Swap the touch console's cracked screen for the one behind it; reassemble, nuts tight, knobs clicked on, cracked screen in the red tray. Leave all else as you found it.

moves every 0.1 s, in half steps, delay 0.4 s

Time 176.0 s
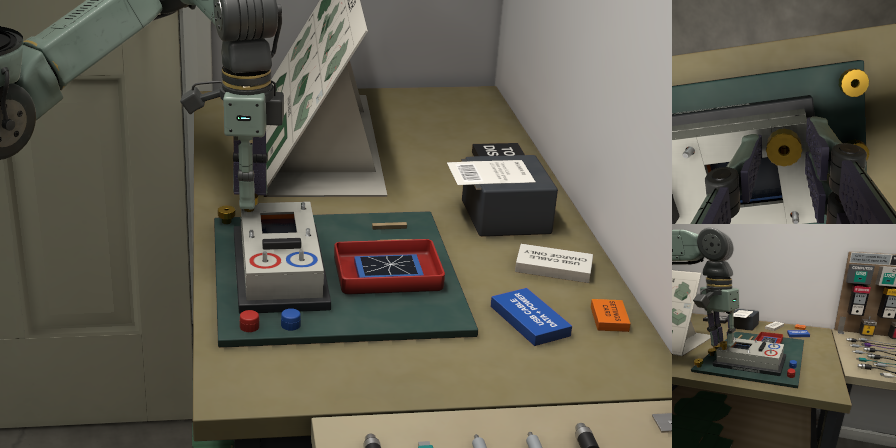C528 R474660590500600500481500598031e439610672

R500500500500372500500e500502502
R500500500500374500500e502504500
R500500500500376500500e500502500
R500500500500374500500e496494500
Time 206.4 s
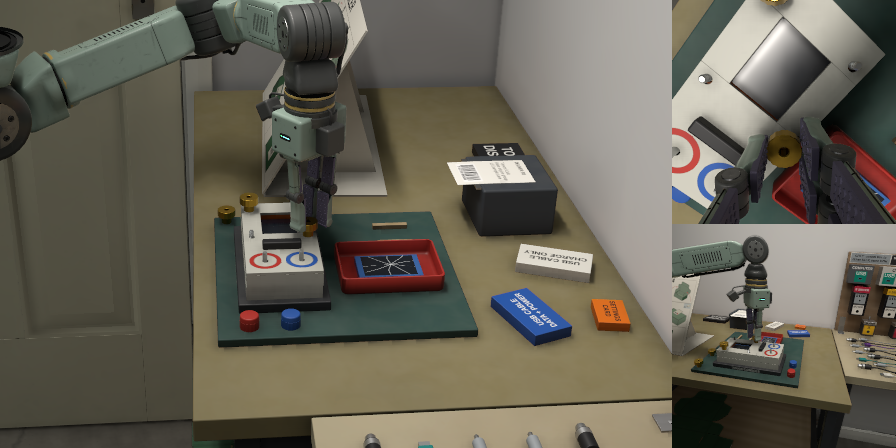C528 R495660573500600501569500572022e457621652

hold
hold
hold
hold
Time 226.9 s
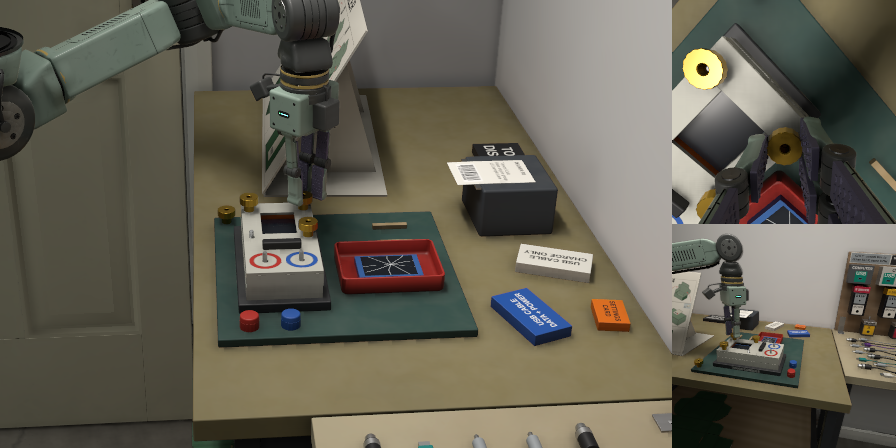C528 R493660592500600500560500580022e448621667

R502500500500404500500e486464501
R500500500500380500500
R500498500500372500500
R500500500500372500500
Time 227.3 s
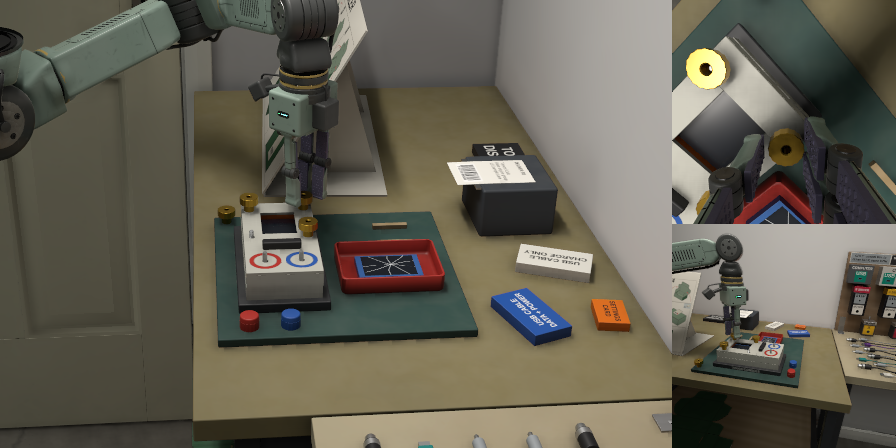C528 R492660591500600500556500583031e448621667

R500500500500374500500e488478499
R500500500498374500500e494490500
R500500500498372500500e502506502
R500500500500372500500e500498500
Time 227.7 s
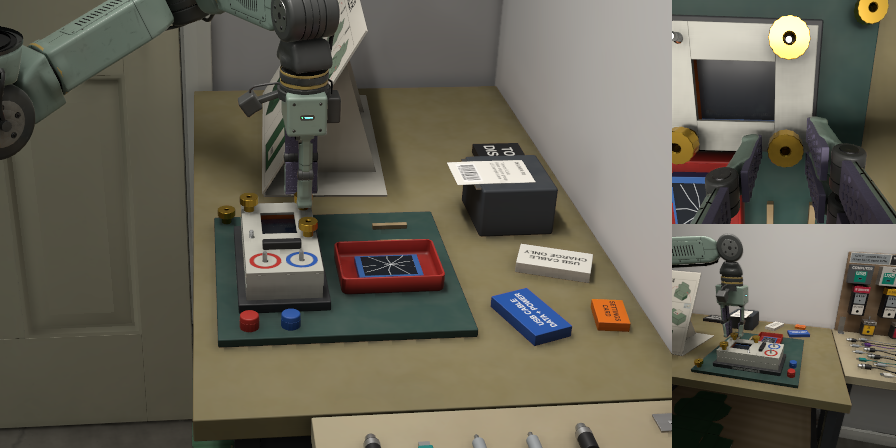C528 R493660591500600501475500597031e445613667

R500500500500372500500e502506500
R500500502500374500500e498496500
R500500500500374500500e502504500
R500500500500372500500e498492498
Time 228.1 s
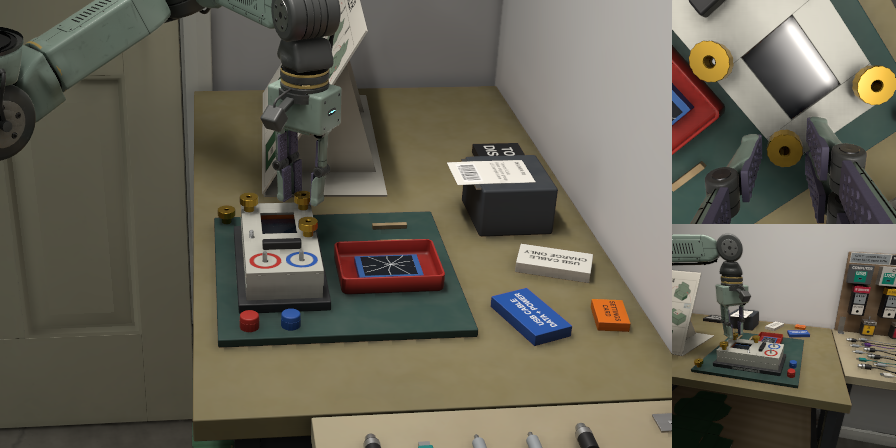C528 R493660591500600500409500542031e444610667

R500500500500374500500e502504500
R500500502500374500500e498494498
R500500500500374500500e502504500
R500500500500374500500e498494498
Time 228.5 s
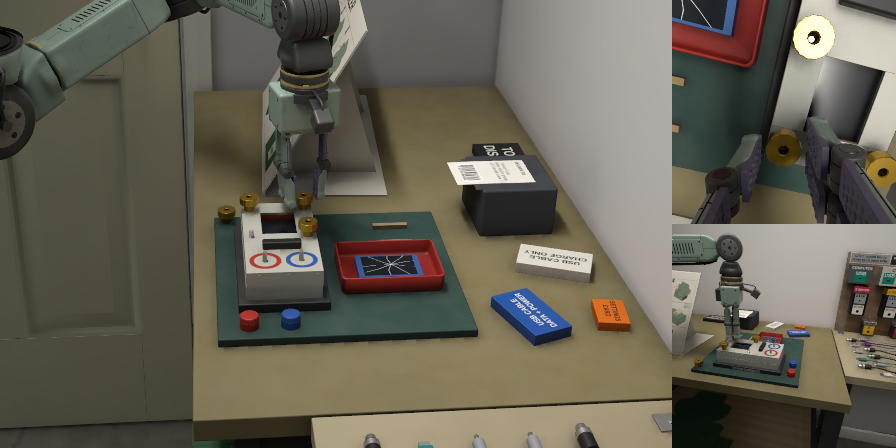C528 R493660591500600500411500455031e444610667

R500500498500372500500e502504500
R500500500500374500500e500498498
R500500500500374500500e504508500
R500500500500374500500e498498500
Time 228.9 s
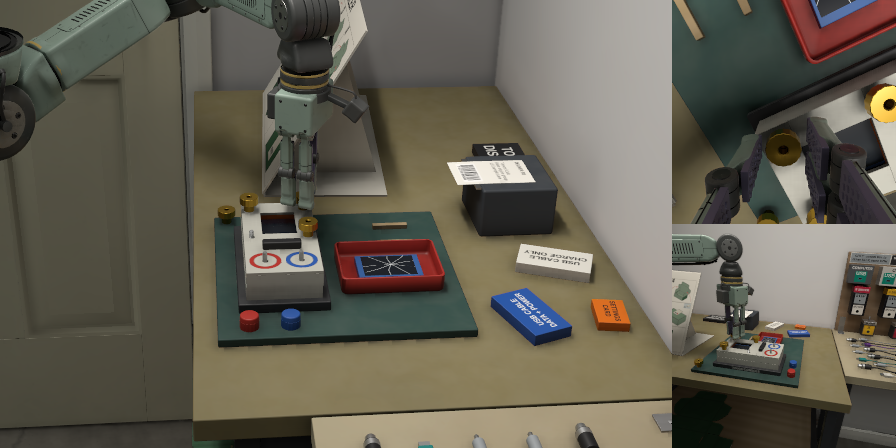C528 R493660592500600500479500402031e443610667

R500500500500380500469e504508500
R500500500500422500500
R500500500500478500500
R500500500500546500500
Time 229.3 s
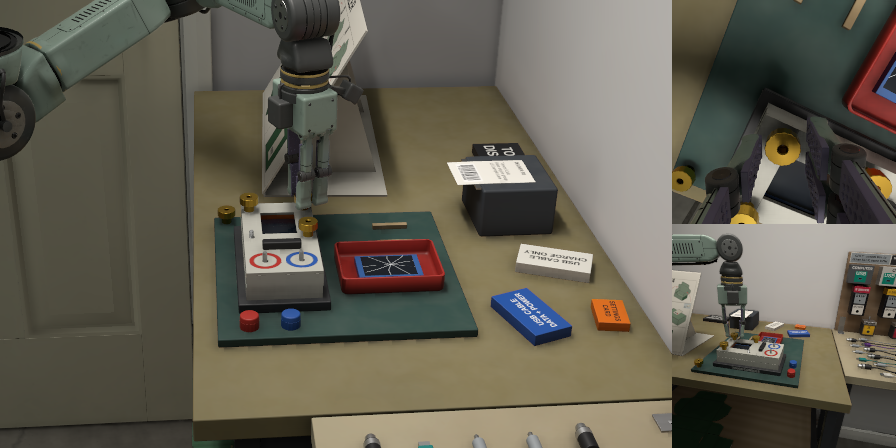C528 R493660592500600500562500422031e444610667

R502500500500596500500
R502500500500622500500e518544503
R502500500500628500500
R502500498500626500500e506514500
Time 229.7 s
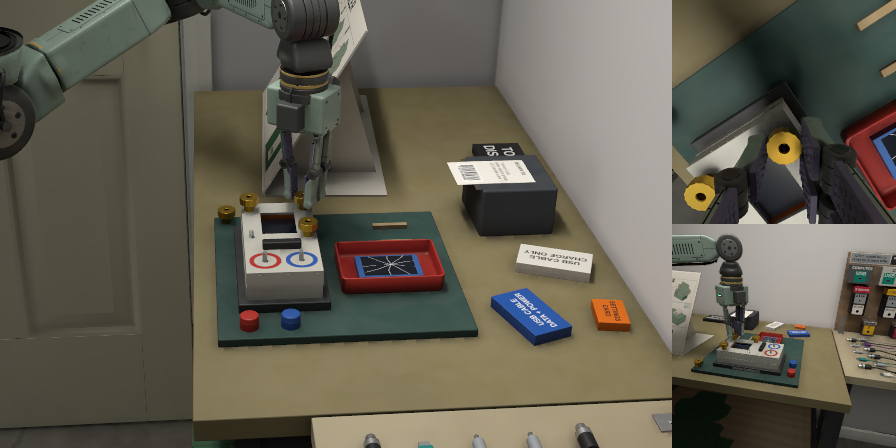C528 R492660592500600500588500453023e444611667

R502500498498628500500
R502500498498630500500e498496500
R502500498498630500500e500500500
R502500496498626500500e498498502
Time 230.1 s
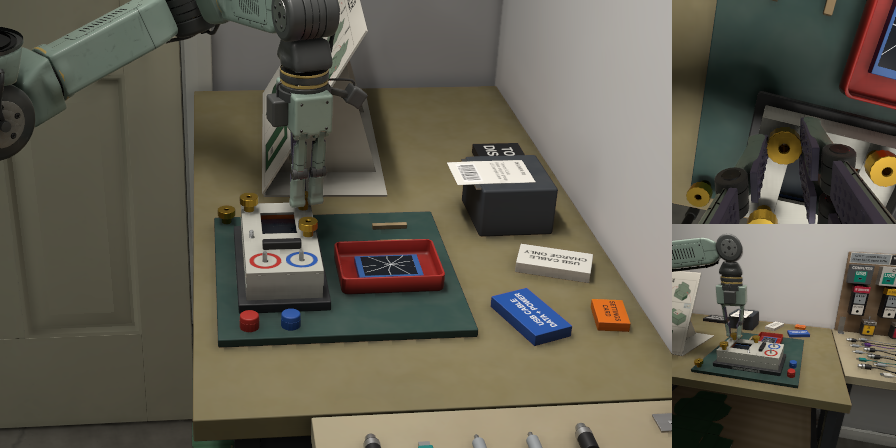C528 R492660592500600500525500403022e447618667

R502500496498628500500e500500500
R502500496498630500500
R500500496498630500500e500500500
R500500496498630500500
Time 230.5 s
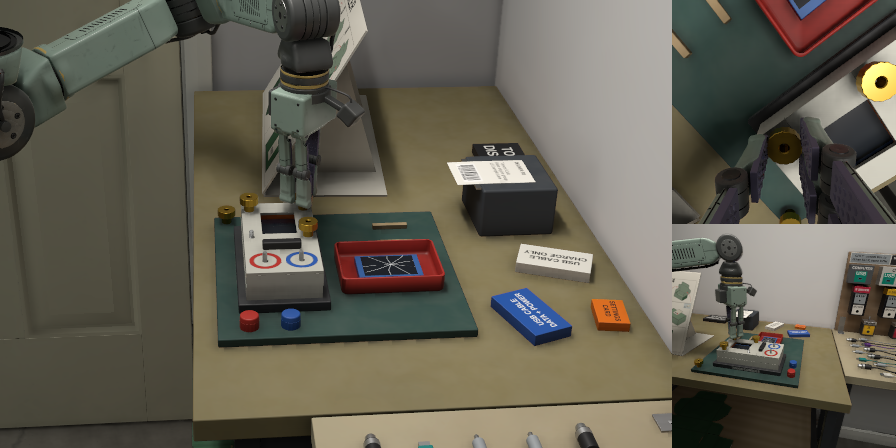C528 R492660592500600501432500427022e447618667

R500500496498630502500e496492502
R500500496498630502500e500500500
R498500496498630502500e498492498
R498500496500628500500e502502498
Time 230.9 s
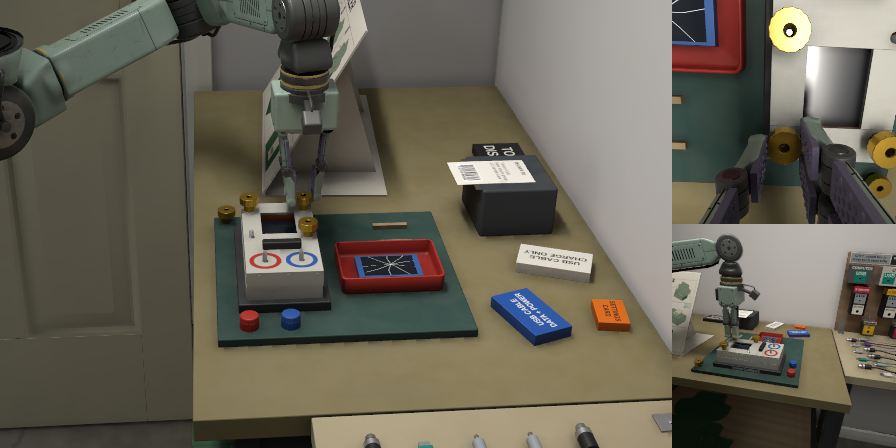C528 R493660592500600501400500496022e447619667

R498500496500628500500e502502498
R498500496500630502500e500496498
R498500498500626502500
R498500498500630500500e500498500
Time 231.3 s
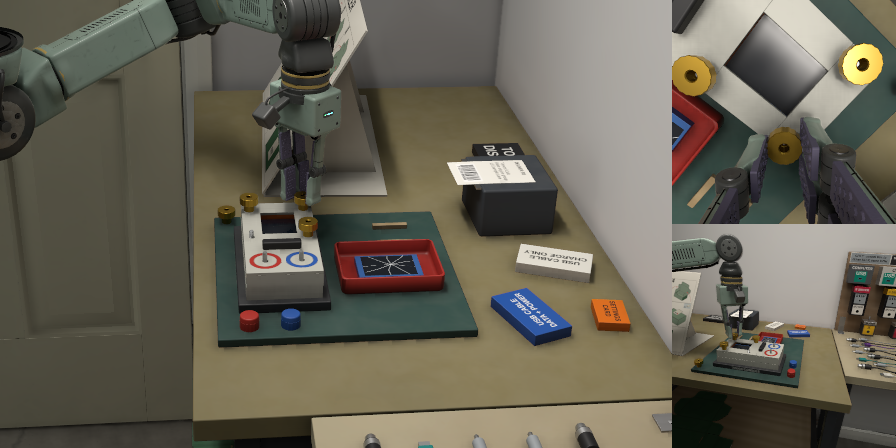C528 R493660592500600500435500576022e447618667

R498500500500622500500e500502502
R500500500500580500500
R502500498500534500500
hold
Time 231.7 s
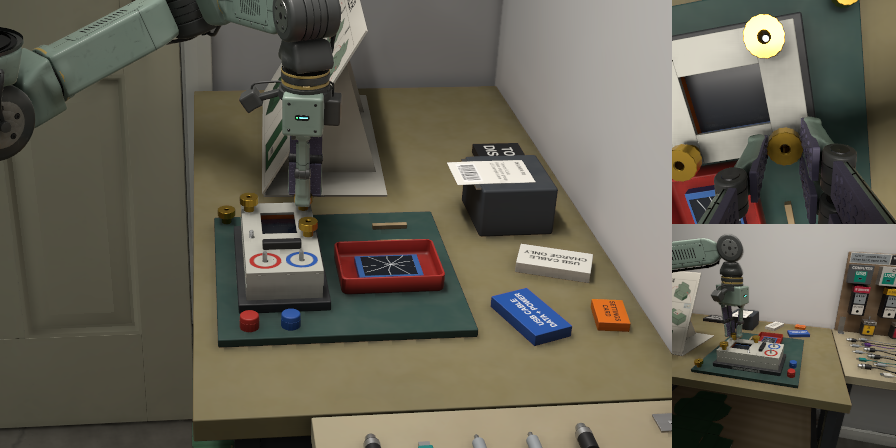C528 R493660592500600500517500599023e447619667

hold
R502500498498522500500
R502500498498540500510
R500500496498536500500
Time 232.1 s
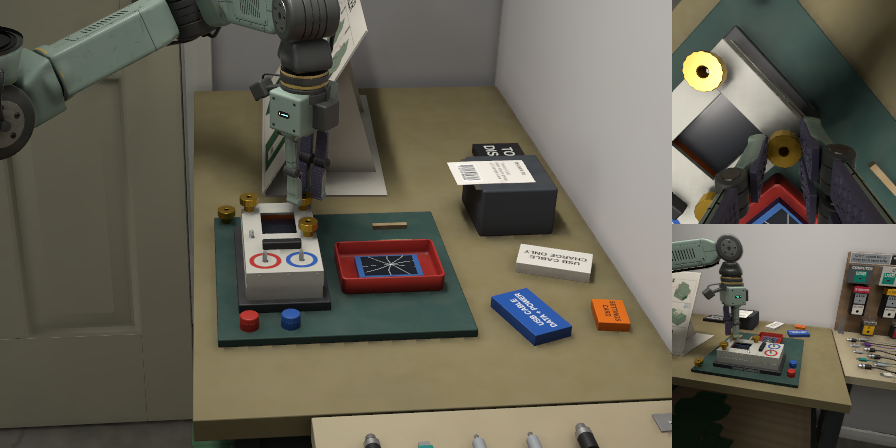C528 R492660592500600501560500580022e447619667

hold
R500500500500504500500
hold
hold
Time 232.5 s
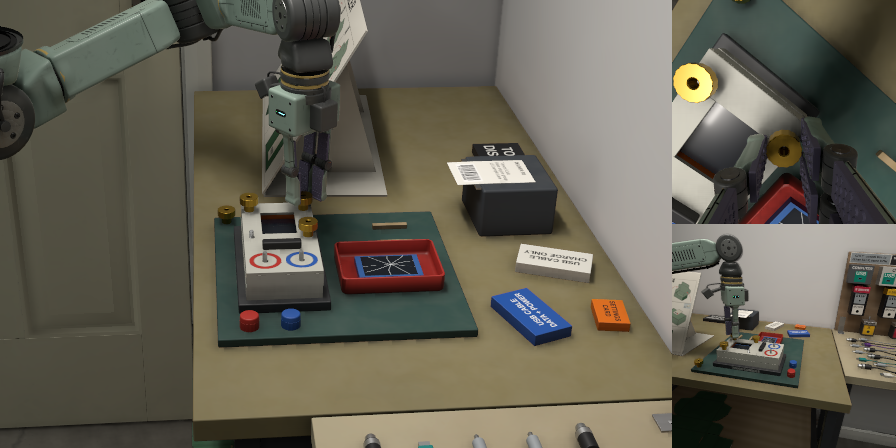C528 R493660592500600500572500569026e448621667

hold
R498480500500480500500
R494462504500454500500
R483464509500418500500
R473478514500392500500e463450518
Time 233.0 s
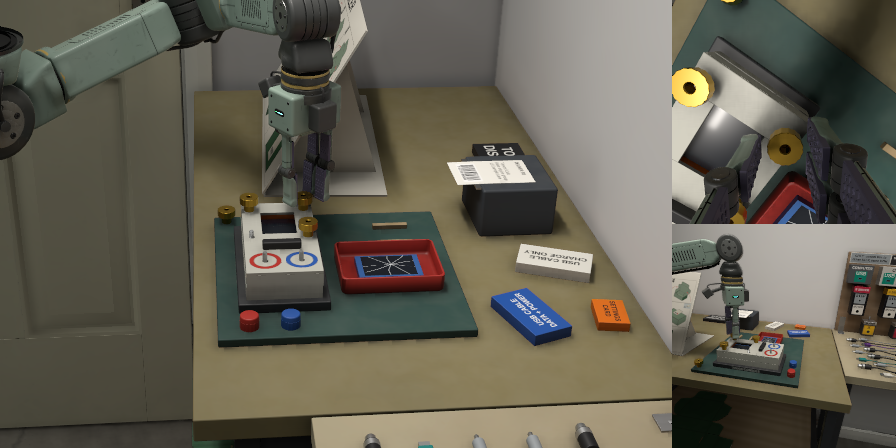C528 R493660592500600500575500566033e448621667

R463492520500378500500e452446523
R459496521500376500500
R457500521500378500500e458474525
R457500521500376502500e460484525
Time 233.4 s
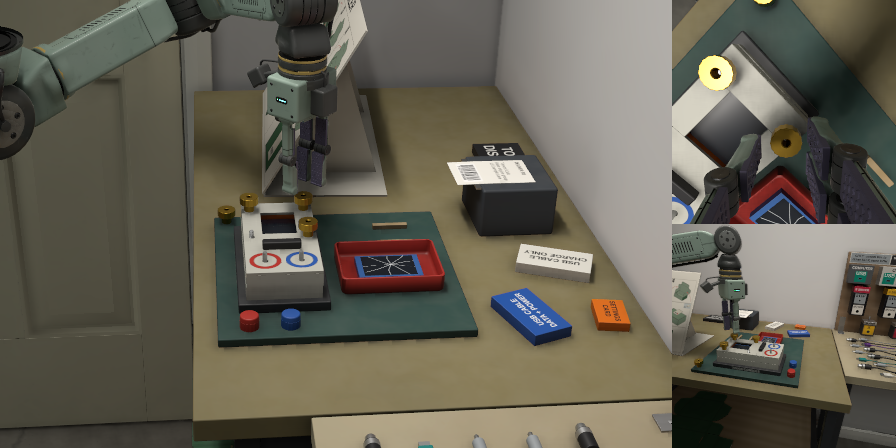C528 R491655592500600500552500586033e446616667

R456500523500374502500e466498528
R456498523500376502500e470506528
R456500523500376500500e464498528
R458502523500378500500e464500528
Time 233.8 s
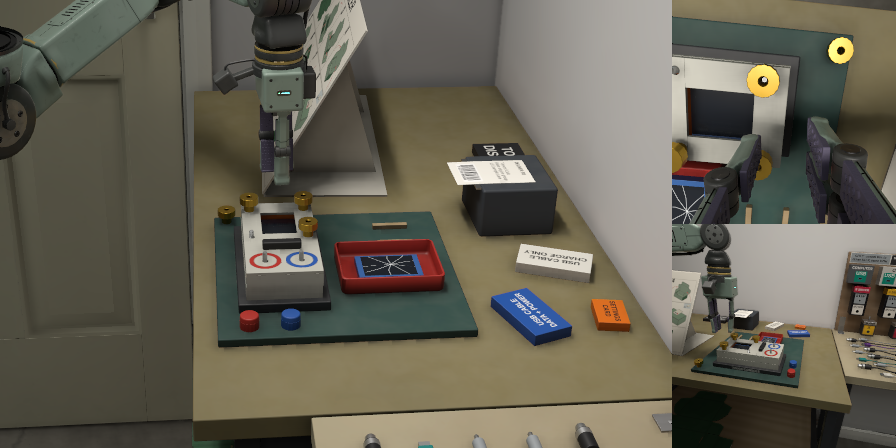C528 R482654597501600500458500591032e434607674

R461504521500376500500e468502524
R467510518500376502500e473504520
R473518514500376502500e479508517
R479526511500378502500e487514515
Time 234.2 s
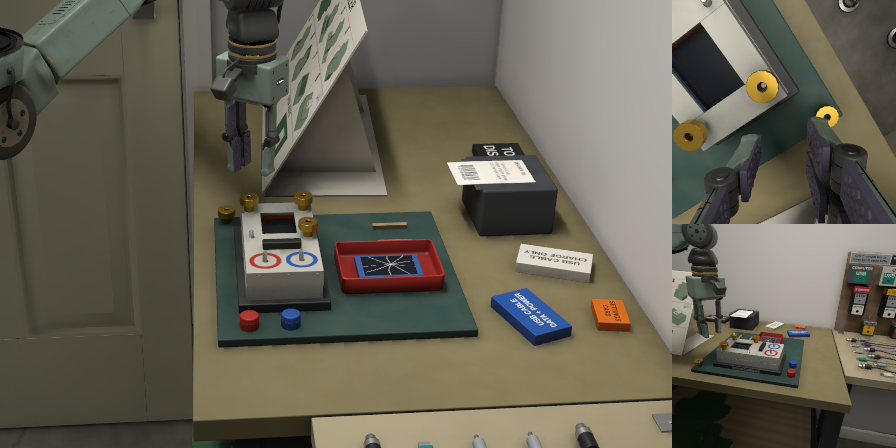C528 R474654601500600500407500536032e429607678

R486534507500376500500e491512511
R492540503500376500500e497516510
R498544502500380500500e507528509
R500542502500392500500e504516504
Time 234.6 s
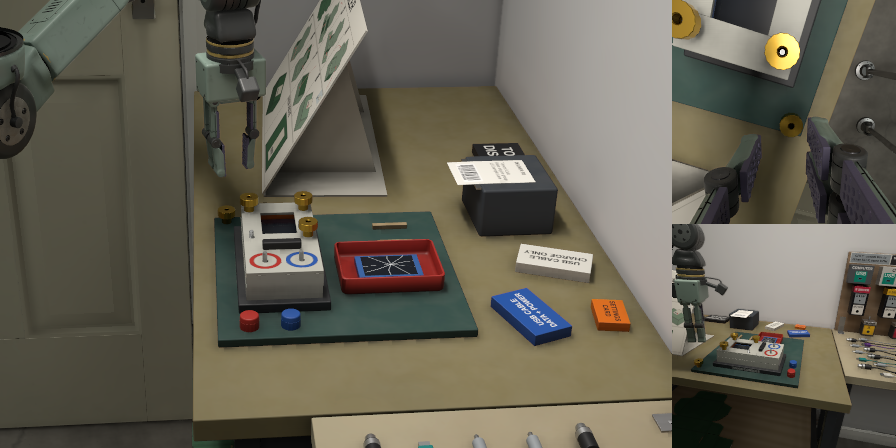C528 R467656605500600500413500451032e423607683

R500528500500430500500e500504502
R500508500500474500500e498494498
R500500500
hold
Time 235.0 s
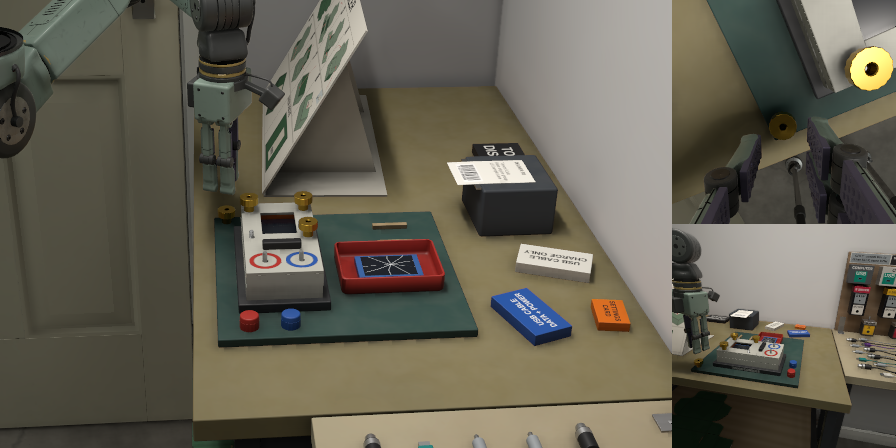C528 R465664606500600500480500402033e422611685

R500502500500500500500
R500514500
R500526500
R500530498
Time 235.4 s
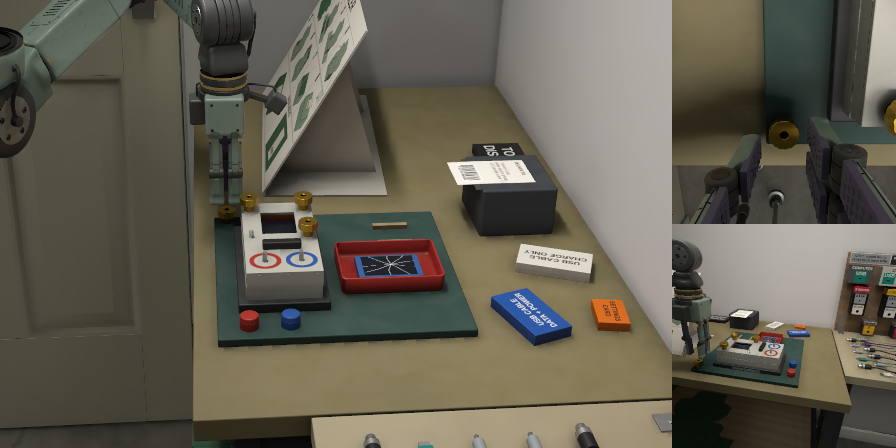C528 R465667606500600500511500401033e422611685

R500526500500500500468
R500518500
hold
hold
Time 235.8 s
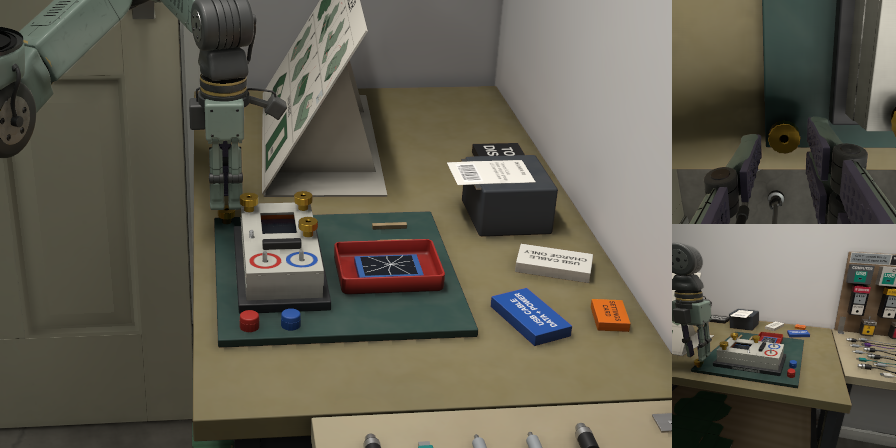C528 R465670606500600500511500401033e422612686

hold
R500490500
R500478500
R500464500
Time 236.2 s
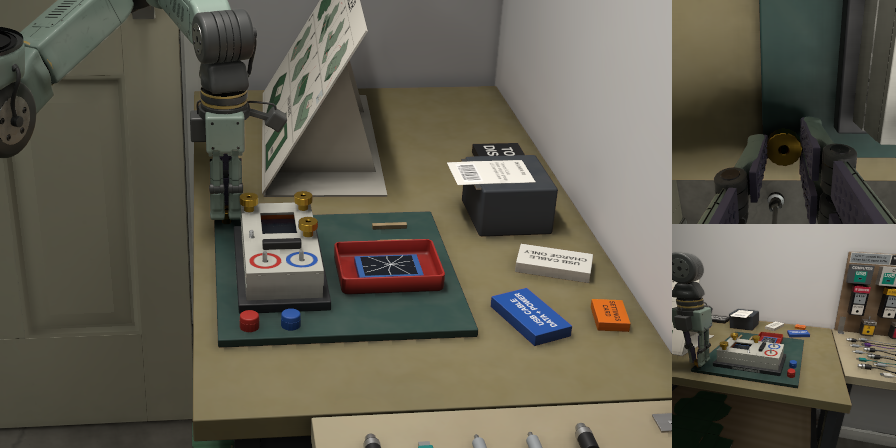C528 R465674606500600500511500401023e423613686

R500456500500496500500
R500434498500476500500e498486494
R503418492500452500500e505480486
R510424467500432500500e532478468
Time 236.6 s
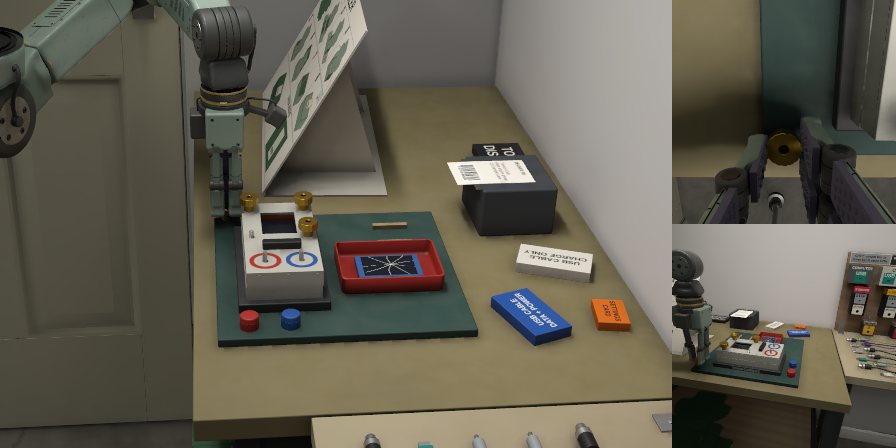C528 R465671606500600500511500401023e422613686

R520444437500422502500e559480450
R528472416500426502500e576486435
R532490404500430500500e583494425
R532500402500434498500e581504423
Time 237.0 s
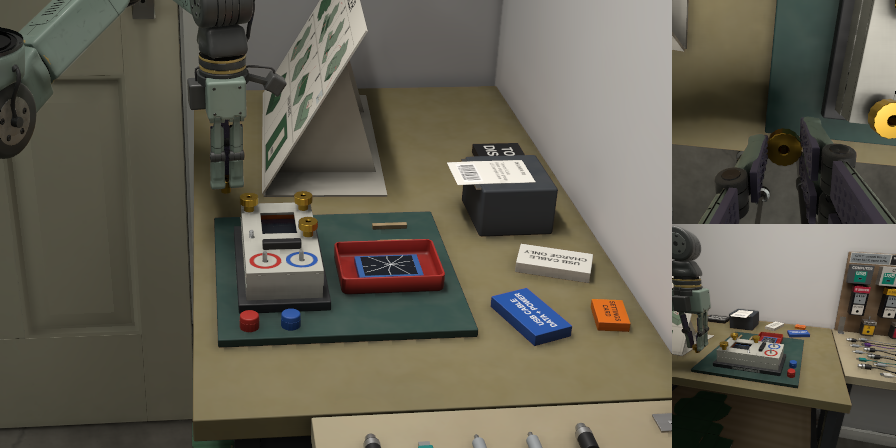C528 R465659605501600500527500404022e422609684

R532504404500434498500e573504421
R527514418500436500500e549490431
R522526431498440500500e538498444
R513526461498462498500e528516472
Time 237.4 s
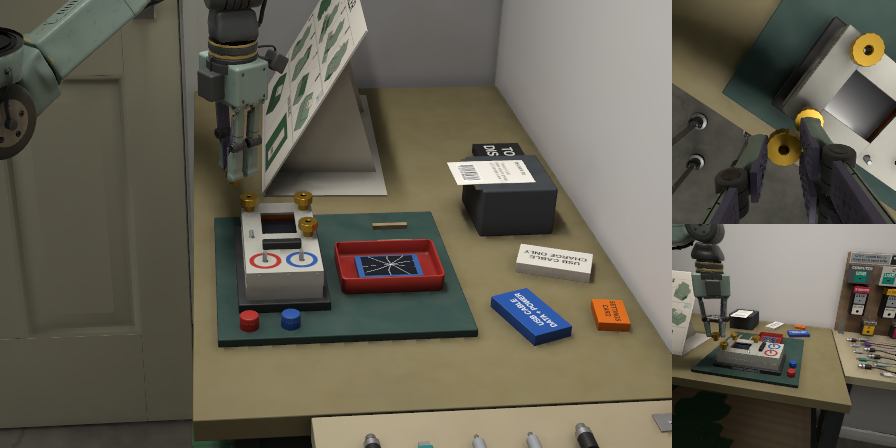C528 R470651590500600500572500430022e436606672

R505518486498484498500e518526493
R500508500e508518503
hold
hold
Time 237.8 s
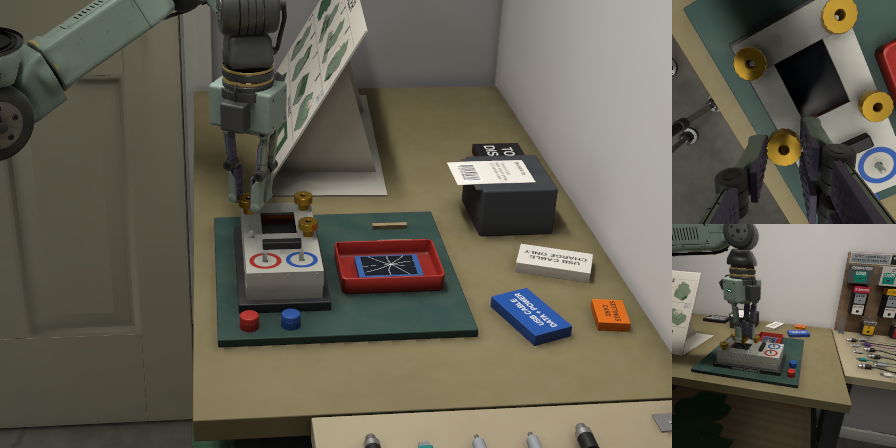C528 R476654573499600501595501469022e448605657

R500508500
R500516500
R500518498
R500516500
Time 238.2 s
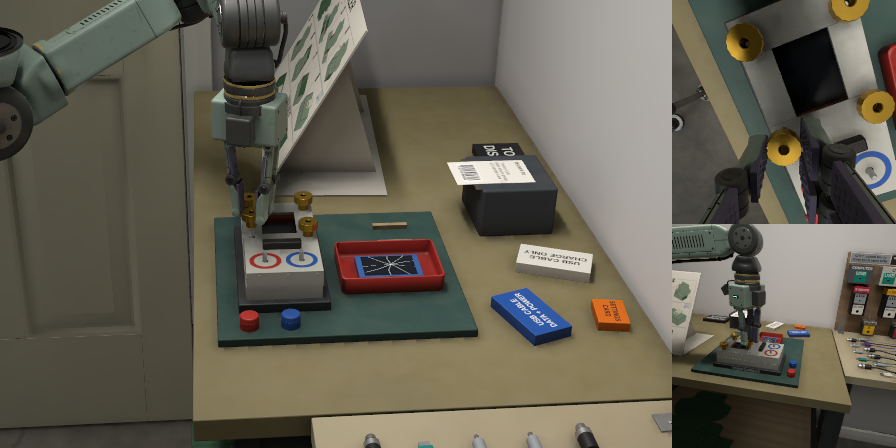C528 R476656571500600500597500476022e450609656

R500510500
hold
hold
R500504500500550500500
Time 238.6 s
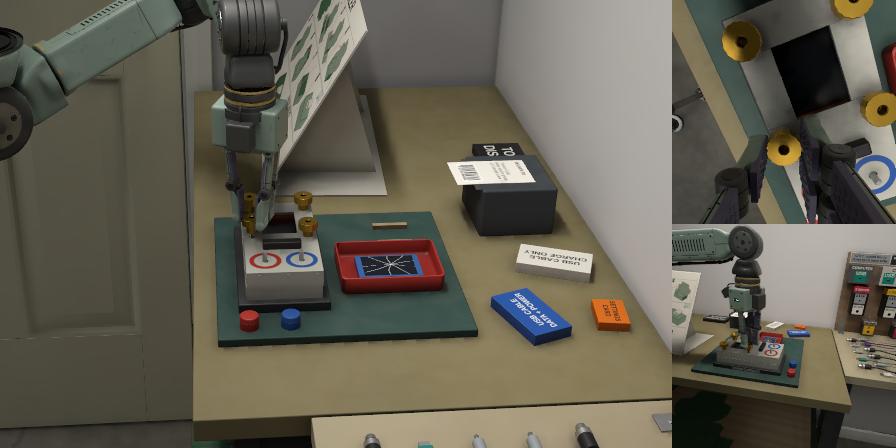C528 R477658571500600500597500475022e451610656

R500504500500600500500
R500504500500626500500e524552496
R500504498500628500500e516534497
R500504498500628500500e508518499
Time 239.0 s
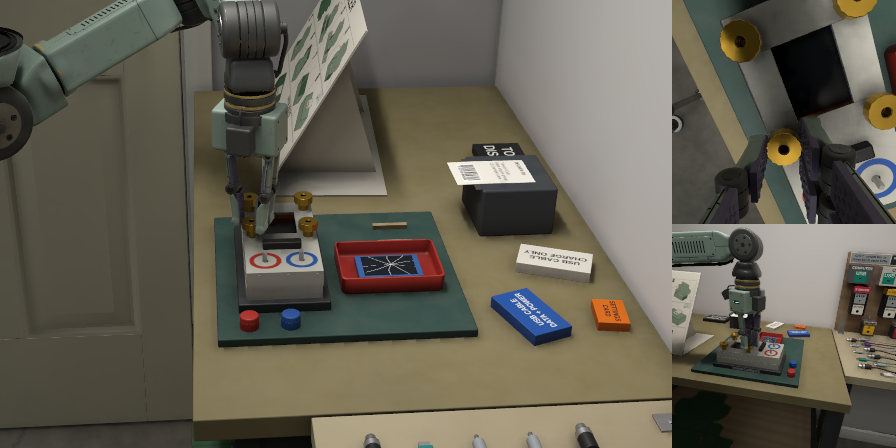C528 R476659571500600500596500473022e451611657

R500504500500628500500e500502500
R500504500500630500500e502508500
R500502500500628500500e500502500
R500502500500628500500e502504500
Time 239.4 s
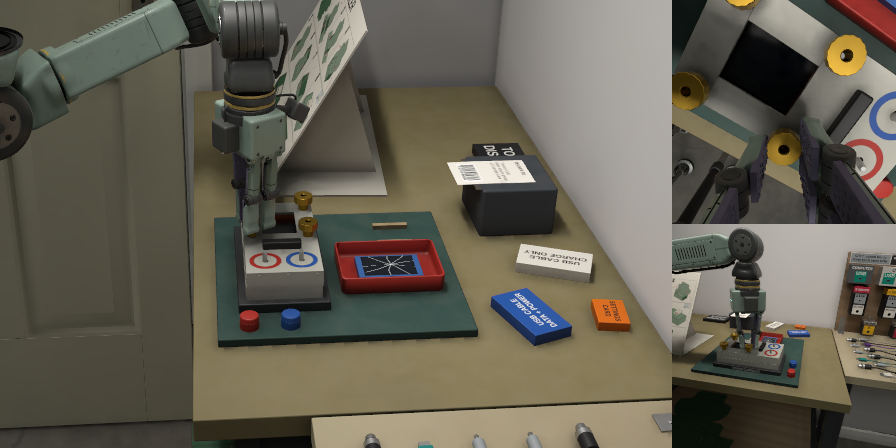C528 R476659571500600500553500415022e454617656

R500502498500628500500e500498500
R500504500500628500500e502506500
R500504500500626500500e500502500
R500502500500630500500e500502500
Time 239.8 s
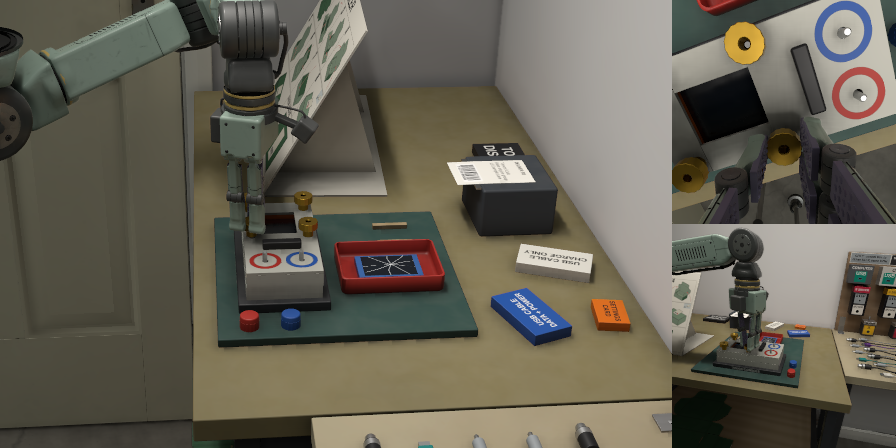C528 R476659571500600500467500406022e454618656

R500502500500626500500e500500500
R500502498500628500500e502504498
R500502498500628500500e500498498
R500502498500626500500e500500500
